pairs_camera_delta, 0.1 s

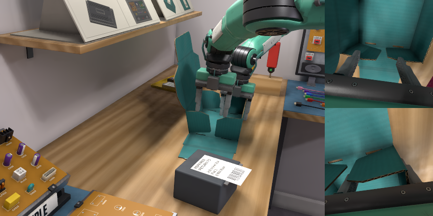R 256 23 1241, -9 94 32, 93 20 -32, 75. L 151 5 1054, -7 93 37, 93 20 -31, 75. Base. Camera 468, 5 -93 -36

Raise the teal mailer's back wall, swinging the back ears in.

R: position x=+0 y=+15 z=+6 rotation rx=-1.0 ry=+0.8 rz=-1.3 grip=-1 | L: position x=+1 y=+14 z=+6 rotation rx=-0.6 ry=+0.6 rz=-1.6 grip=+1
